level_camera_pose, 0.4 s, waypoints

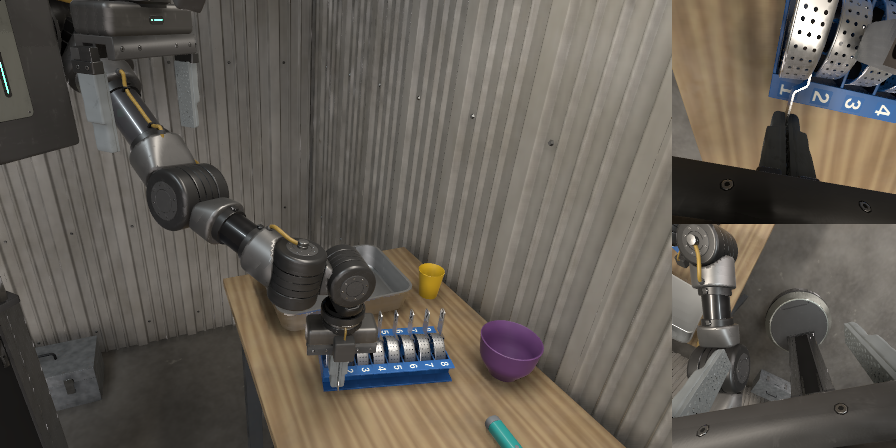R -195 121 471, 0 100 0, -38 0 -92, 110. L 26 562 550, -2 100 0, 99 2 13, 1. Camera 616, 2 44 90, 100 -4 0
R451530368500600500462500408110 L507640387498600500599502513001

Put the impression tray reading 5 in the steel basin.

L507633388498600500599502513000
